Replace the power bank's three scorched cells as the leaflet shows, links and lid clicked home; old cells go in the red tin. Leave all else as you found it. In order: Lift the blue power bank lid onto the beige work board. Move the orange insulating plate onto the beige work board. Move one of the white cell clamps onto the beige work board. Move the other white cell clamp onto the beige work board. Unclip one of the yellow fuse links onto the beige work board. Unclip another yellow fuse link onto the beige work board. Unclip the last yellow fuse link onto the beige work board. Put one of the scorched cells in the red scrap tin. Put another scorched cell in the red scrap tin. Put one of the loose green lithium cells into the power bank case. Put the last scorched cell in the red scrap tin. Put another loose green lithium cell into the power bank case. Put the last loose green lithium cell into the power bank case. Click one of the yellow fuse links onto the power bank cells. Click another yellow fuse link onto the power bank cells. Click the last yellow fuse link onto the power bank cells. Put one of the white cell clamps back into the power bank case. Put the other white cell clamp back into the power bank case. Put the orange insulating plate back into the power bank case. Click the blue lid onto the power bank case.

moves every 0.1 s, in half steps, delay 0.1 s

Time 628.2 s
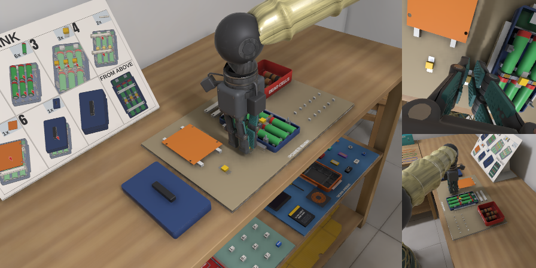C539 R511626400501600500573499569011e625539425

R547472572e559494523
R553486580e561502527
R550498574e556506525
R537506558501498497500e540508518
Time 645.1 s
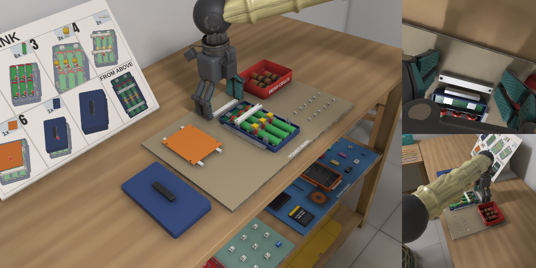C539 R499634440501600500572500569086e617554427

hold
hold
R500500500500500500496
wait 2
R500490500
R501480497e504494500
R509462490e512482502
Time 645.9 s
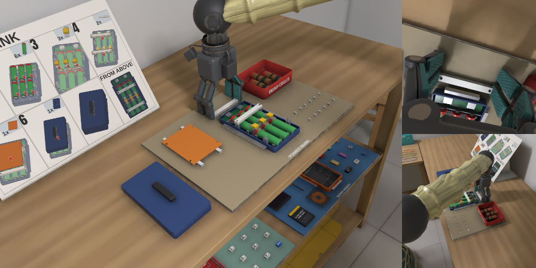C539 R499632440501600500572500569086e617554427

R520450481e522468502
R540444460e543454504
R558452437e560448508
R571470425e567450509
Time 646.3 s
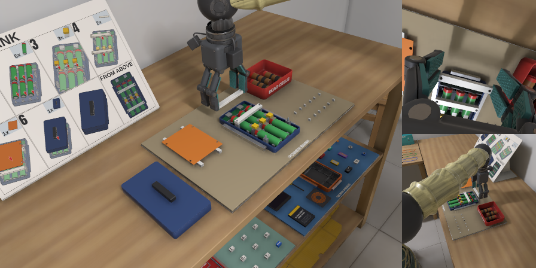C539 R505622434500600501573499569086e626544428

R576486421e565460510
R574504422e558472510
R568516429e550482510
R550528449e532496509
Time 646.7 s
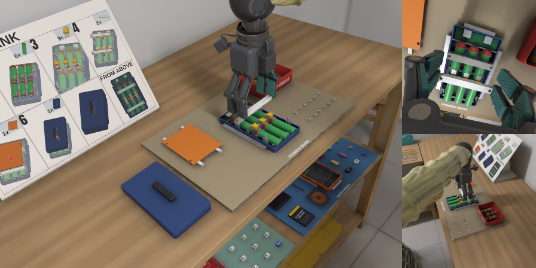C539 R521620417500600501572499569086e639537430

R529532471e516504507
R512522486e504506505
R504508494
hold
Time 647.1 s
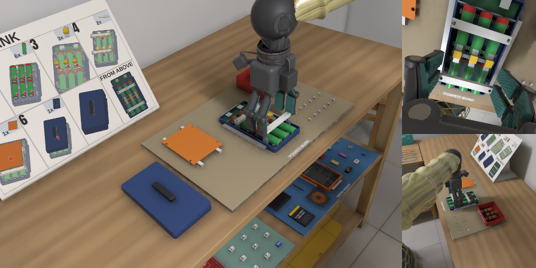C539 R527625411501600500572500569086e641537431

R500500500
hold
R500502500
R502506499
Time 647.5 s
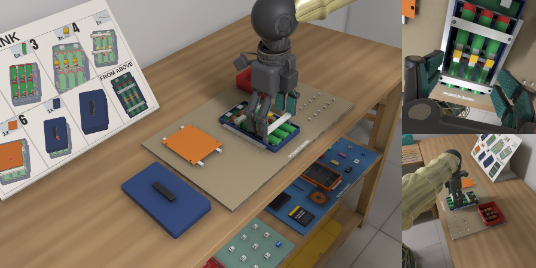C539 R527625411501600500572500569086e641537431

R502510499
R500512500
R500512500
R499512498
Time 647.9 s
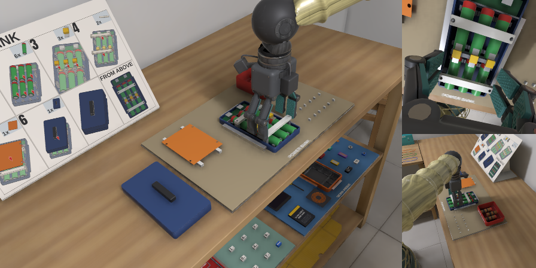C539 R527628411501600500572500569086e641538431

hold
R500504500
hold
hold
R500500500500500500500
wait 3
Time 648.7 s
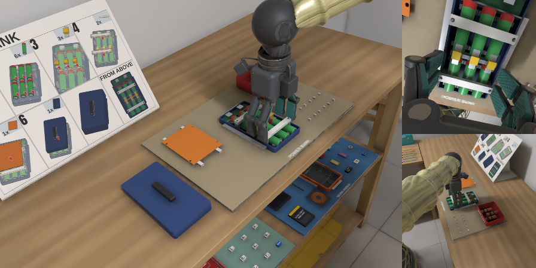C539 R527628411500600500572500569086e641538431

R500500500500500500512
hold
hold
hold
R499496498
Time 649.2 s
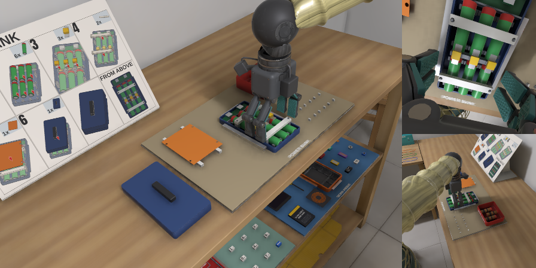C539 R527628411501600499572500569098e641538431

R499488498
R488480498
R464478496
R433482491e440504480
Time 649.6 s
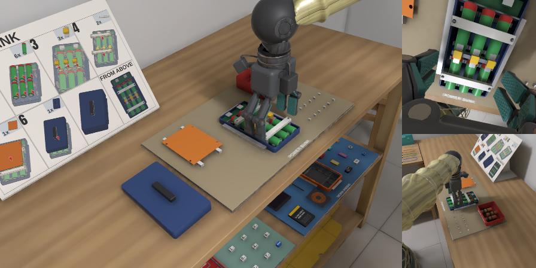C539 R524625411500600499572500569098e638537430

R408488488e418514473
R397496486502500499500e406520467
R394502485e402524462
R396506484e405528459
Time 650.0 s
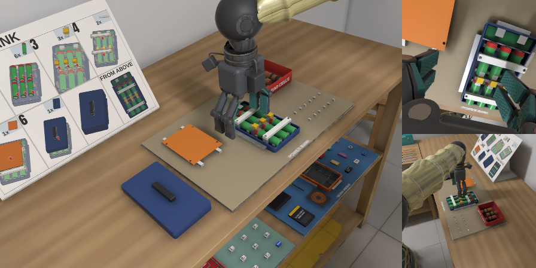C539 R505623409501600500572499569098e618541423

R401510487e412530459
R413516488e424532462
R436522492e443528472
R463522494
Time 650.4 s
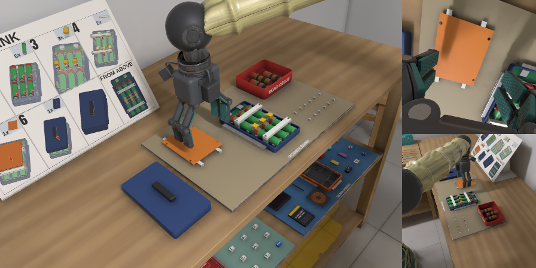C539 R485626406502600499572499569098e601548415

R487512499
R498502501
hold
hold
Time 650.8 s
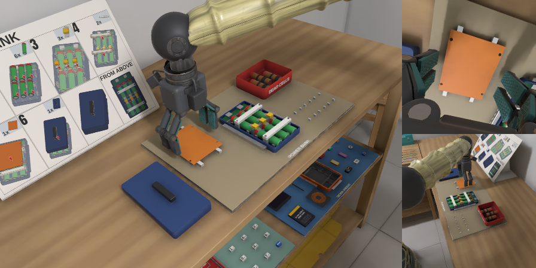C539 R482628406501600500572499569098e600549414

R498514501500502500500
R498526501
R498526501
R500516500
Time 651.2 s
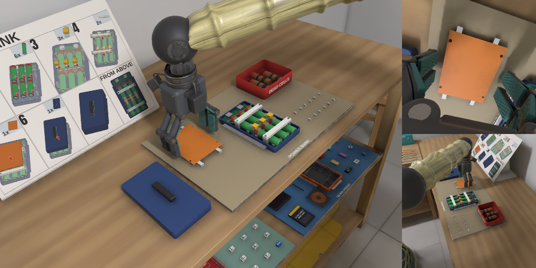C539 R482632406501600500573499568098e599551414

hold
R500502500
R500500500500500500485
hold
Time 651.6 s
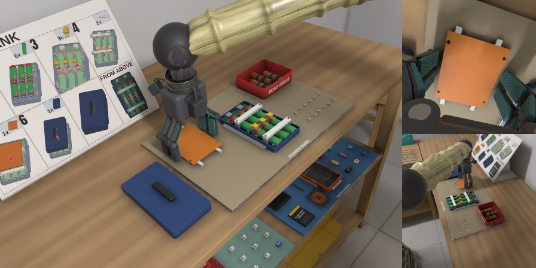C539 R482633406501600500573499568093e599551414

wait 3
R500500500500500500496
hold
hold
R499490498
R502480499e508498503
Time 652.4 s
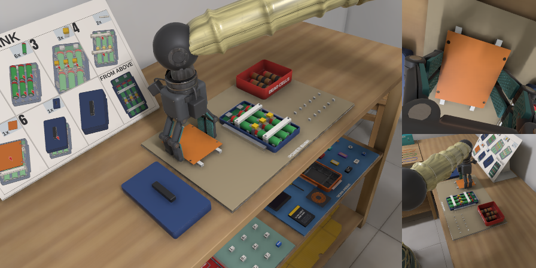C539 R482633406501600500573499568086e599551414

R517470504
R537468511
R565466516
R589472522e587464542
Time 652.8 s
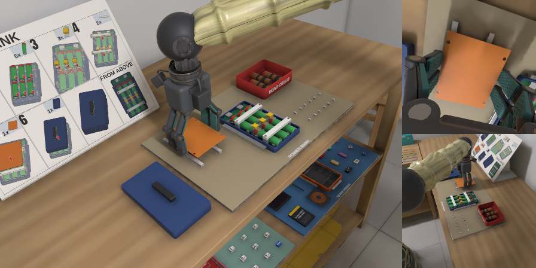C539 R490626408501600500573499568086e607545418

R599484526e595474547
R602492527e596478543
R597498525499498498500e591482538
R590502524e585488532
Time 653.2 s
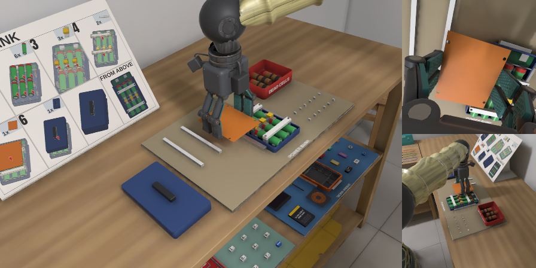C539 R509624412500600500573500568086e628540427

R570510519
R548514512
R524510505
hold
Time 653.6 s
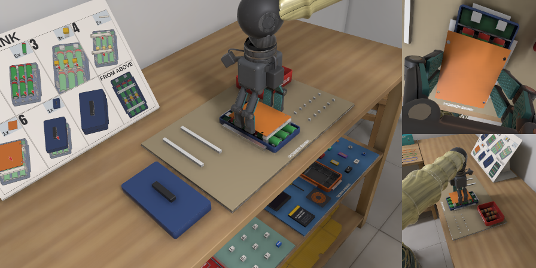C539 R522626416501600500572499569086e638538430

hold
hold
R500504500
R501510502
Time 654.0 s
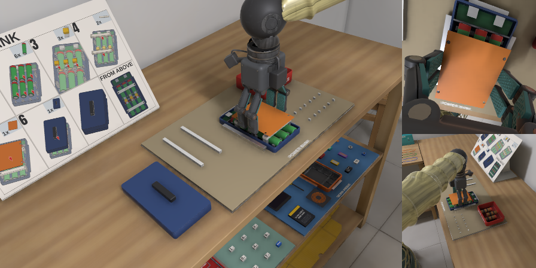C539 R522626416501600500572499569086e638538430

R500512500
R500510500
hold
hold
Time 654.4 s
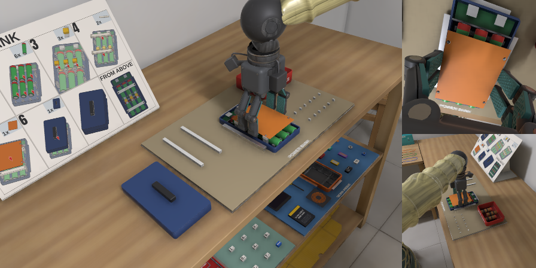C539 R522628416501600500572499569086e637539430

R500502500500500500512
hold
hold
hold
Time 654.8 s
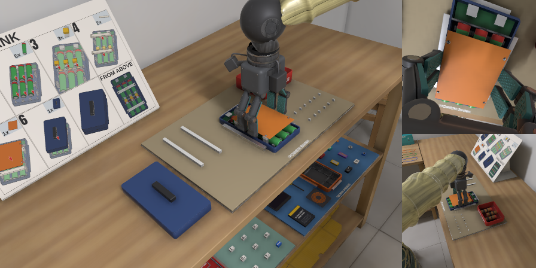C539 R522628416501600500572499569098e637539430

R500494500
R500482500e505500502
R489472489500500500460
R471464473500500500460
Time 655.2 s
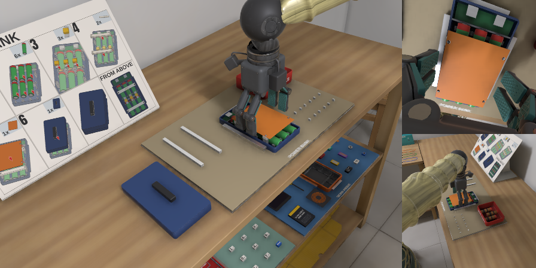C539 R522626416501600500572499569098e637538430

R448466452500500500460e453484474
R430474436500500500460e432492467
R421484429500500500473e419498460
R417488426e416500455
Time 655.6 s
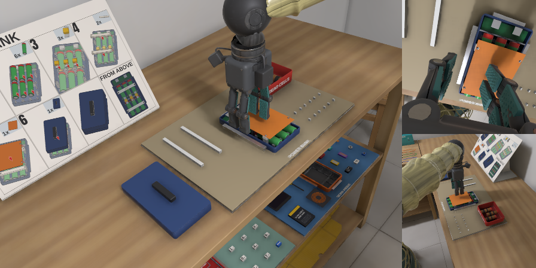C539 R508619403501600500572499569030e623536423

R417492426e417502452
R417496426e419506451
R419500425e418512449
R419504425e419514445
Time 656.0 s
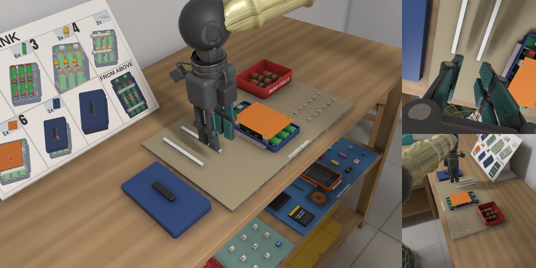C539 R490618387502600500572499569030e604538412

R420506427e424516443
R423510430e426520442
R434516441e438524450
R452520457
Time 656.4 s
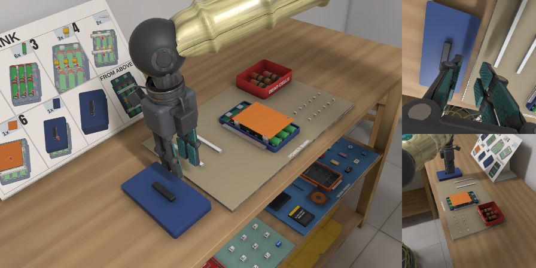C539 R473620372502600500572499569030e588542400

R473516477
hold
R500500500
hold
